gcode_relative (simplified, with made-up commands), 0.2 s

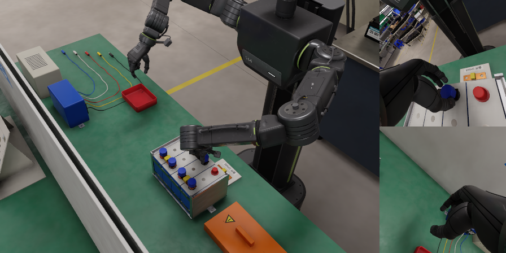R 466 -286 268, 0 0 -100, 100 1 0, 21, tips 13 16 105, 13 62 105, 5 36 62, -8 34 56, -18 33 50. L 459 102 155, 0 0 -100, 84 54 0, 32, tips 13 -17 105, 20 -61 105, 5 -61 105, -8 -34 55, -18 -33 50. Base. Camera 959 684 1055, -42 -57 -71, -80 60 0

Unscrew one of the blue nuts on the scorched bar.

T1 G91 G1 X0.0 Y-1.0 Z-0.2
T2 G91 G1 X1.7 Y1.5 Z0.2 A0.1 B-0.2 C-14.0 S32.0
